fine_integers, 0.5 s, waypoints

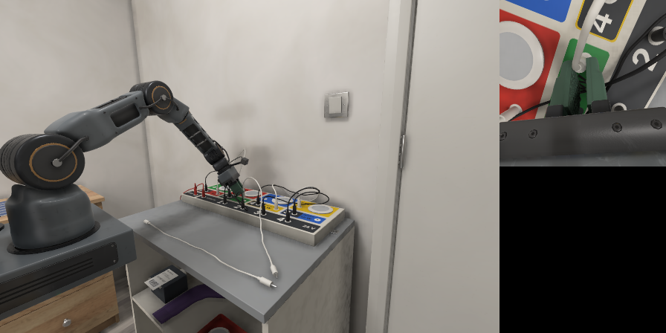R 656 14 861, 28 -46 -84, -86 -50 -1, 11. Base. Camera -15 -639 1140, 74 65 -18, 66 -75 -3
65574,1384,86125,24069,-13905,7180,1137,0,0,0

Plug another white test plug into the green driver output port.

65574,1384,84125,24068,-13908,7189,0,1,0,-7
